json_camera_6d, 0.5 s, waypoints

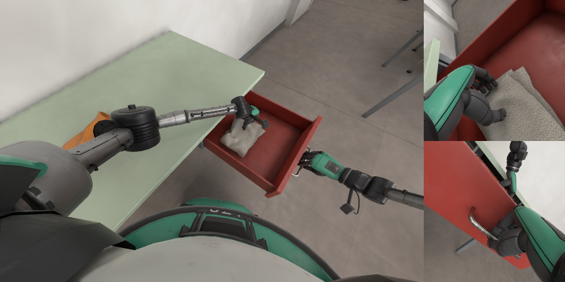R 378 98 602, -19 6 98, -71 -70 -9, 0, tips 14 39 124, 20 50 126, 4 47 124, -13 53 122, -27 49 109. L 181 -84 700, 1 48 88, -66 66 -36, 48, tips 15 -15 124, 21 -78 125, 4 -78 125, -13 -78 122, -27 -80 109. Base. Head 9 54. Camera 1277, -2 -48 -88
{"right": {"position": [0.378, 0.098, 0.602], "rotation": [-0.676, 0.716, -0.174, -0.712, -0.696, -0.093], "gripper": 0.000, "thumb": [0.014, 0.039, 0.124], "index": [0.020, 0.050, 0.126], "middle": [0.004, 0.047, 0.124], "ring": [-0.013, 0.053, 0.122], "little": [-0.027, 0.049, 0.109]}, "left": {"position": [0.181, -0.084, 0.700], "rotation": [0.749, 0.578, -0.323, -0.662, 0.660, -0.355], "gripper": 0.048, "thumb": [0.015, -0.015, 0.124], "index": [0.021, -0.078, 0.125], "middle": [0.004, -0.078, 0.125], "ring": [-0.013, -0.078, 0.122], "little": [-0.027, -0.080, 0.109]}, "base": [0.000, 0.000, 0.000], "head": [0.149, 0.950]}

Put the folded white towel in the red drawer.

{"right": {"position": [0.379, 0.096, 0.603], "rotation": [-0.676, 0.717, -0.171, -0.713, -0.695, -0.093], "gripper": 0.000, "thumb": [0.014, 0.054, 0.119], "index": [0.020, 0.041, 0.122], "middle": [0.004, 0.045, 0.123], "ring": [-0.012, 0.052, 0.121], "little": [-0.027, 0.049, 0.109]}, "left": {"position": [0.185, -0.089, 0.702], "rotation": [0.749, 0.578, -0.323, -0.662, 0.660, -0.355], "gripper": 0.047, "thumb": [0.015, -0.015, 0.124], "index": [0.021, -0.077, 0.125], "middle": [0.005, -0.078, 0.125], "ring": [-0.012, -0.078, 0.122], "little": [-0.027, -0.080, 0.109]}, "base": [0.000, 0.000, 0.000], "head": [0.148, 0.950]}
